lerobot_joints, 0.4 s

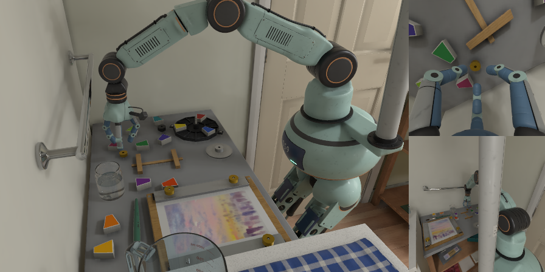R joints 9 51 63 1 56 -32, 630 -103 883, 4 -2 -100, 92 39 3, 41, tips 0 -29 146, 24 15 147, -24 15 147. Torso joints 275. Base. Camera 598 806 1425, -23 -83 -51, -96 26 0
{"j1.pos": 8.8, "j2.pos": 50.8, "j3.pos": 63.1, "j4.pos": 0.7, "j5.pos": 55.9, "j6.pos": -32.2, "grip.pos": 29, "thumb_x.pos": 0.0, "thumb_y.pos": -28.7, "thumb_z.pos": 146.4, "index_x.pos": 23.6, "index_y.pos": 14.8, "index_z.pos": 146.6, "middle_x.pos": -24.1, "middle_y.pos": 14.6, "middle_z.pos": 146.8, "t1.pos": 275.4, "forward.pos": 0.0, "left.pos": 0.0, "turn_left.pos": 0.0}

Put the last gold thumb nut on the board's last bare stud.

{"j1.pos": 9.2, "j2.pos": 52.6, "j3.pos": 59.6, "j4.pos": 1.7, "j5.pos": 59.7, "j6.pos": -31.4, "grip.pos": 28, "thumb_x.pos": 0.0, "thumb_y.pos": -28.8, "thumb_z.pos": 146.5, "index_x.pos": 24.6, "index_y.pos": 14.6, "index_z.pos": 146.6, "middle_x.pos": -23.8, "middle_y.pos": 14.4, "middle_z.pos": 146.5, "t1.pos": 275.4, "forward.pos": -0.2, "left.pos": 0.2, "turn_left.pos": 0.0}
